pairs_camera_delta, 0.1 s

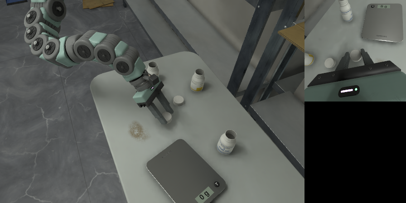R 51 52 865, 53 73 43, -48 68 -55, 43. Base. Camera 759, 0 -63 -78

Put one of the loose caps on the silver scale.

position x=+4 y=-3 z=-19 rotation rx=+0.0 ry=+0.0 rz=-0.1 grip=-7 | base forward=+0 left=+0 turn_left=+0.0
